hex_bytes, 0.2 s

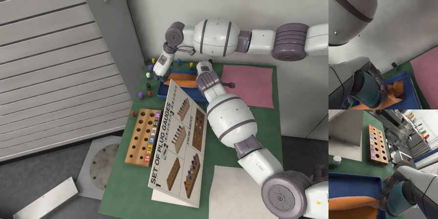R -114 869 743, -2 96 26, -75 16 -65, 0, tips 21 52 151, 31 67 155, 6 62 152. L 72 870 705, -10 96 27, 4 28 -96, 0, tips 22 -51 151, 29 -69 153, 7 -64 153. Base. Camera 945, -12 84 53, 99 14 0

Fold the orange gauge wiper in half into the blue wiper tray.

84784F8317E880A7EBFFF8008008008008008008008008007F086182E7D78007F7FFF800800800800800800800800800800800800
